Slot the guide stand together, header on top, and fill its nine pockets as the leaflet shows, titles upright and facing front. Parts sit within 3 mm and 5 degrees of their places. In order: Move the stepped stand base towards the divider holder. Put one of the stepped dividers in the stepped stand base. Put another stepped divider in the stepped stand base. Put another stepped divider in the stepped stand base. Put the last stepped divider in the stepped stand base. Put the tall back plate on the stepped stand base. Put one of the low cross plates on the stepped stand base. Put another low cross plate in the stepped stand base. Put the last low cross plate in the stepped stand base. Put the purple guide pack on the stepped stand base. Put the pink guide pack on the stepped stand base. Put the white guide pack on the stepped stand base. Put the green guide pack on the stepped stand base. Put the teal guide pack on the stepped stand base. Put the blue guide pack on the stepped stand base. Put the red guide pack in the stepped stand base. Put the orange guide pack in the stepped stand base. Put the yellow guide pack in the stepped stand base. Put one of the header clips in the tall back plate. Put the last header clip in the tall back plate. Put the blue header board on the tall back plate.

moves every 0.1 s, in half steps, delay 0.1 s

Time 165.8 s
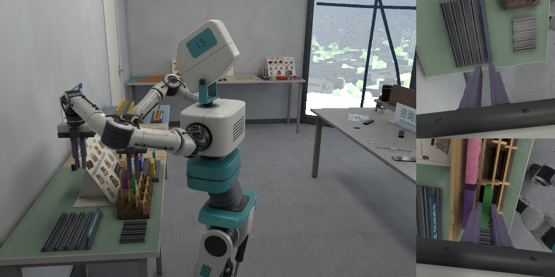C518 R413675642500600500600500507015e452579700 L376638586500600501600500508014e426588532

R500514500
R500506500
hold
hold
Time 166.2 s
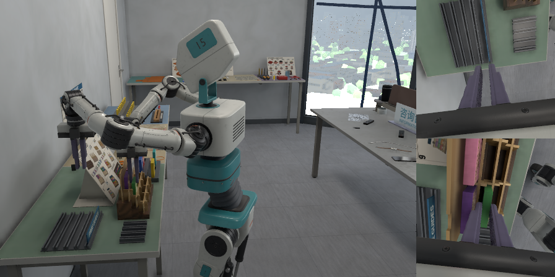C518 R413679642500600500600500507015e451581700 L376638586500600501600500508014e426588532

hold
R500498500500500500510
R500500500500500500504
hold
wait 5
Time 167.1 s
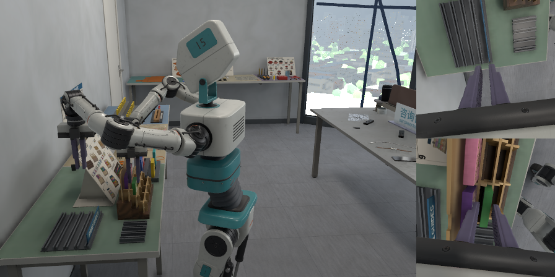C518 R413679642500600500600500507025e451581700 L376638586500600501600500508014e426588532

hold
hold
R500488500e506488498
R500468500
